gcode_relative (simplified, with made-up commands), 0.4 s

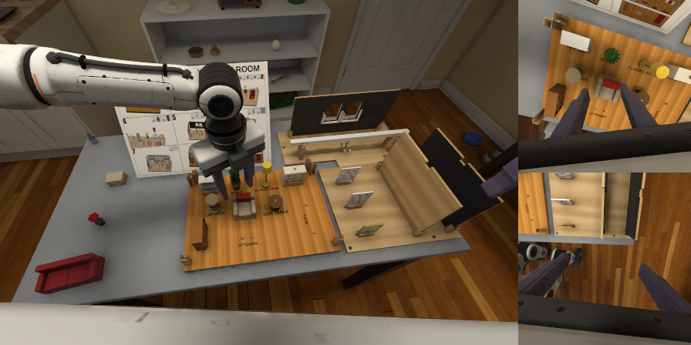R 330 -410 287, 0 0 -100, 5 -100 0, 128. L 417 65 120, 1 -1 -100, 56 -83 1, 56. Base. Head 2 54. Camera 143 3 562, 59 2 -81, 3 -100 0

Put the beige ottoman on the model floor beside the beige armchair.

T2 G91 G1 X5.0 Y107.3 Z-2.4 A0.3 B0.0 C-5.9 S61.8
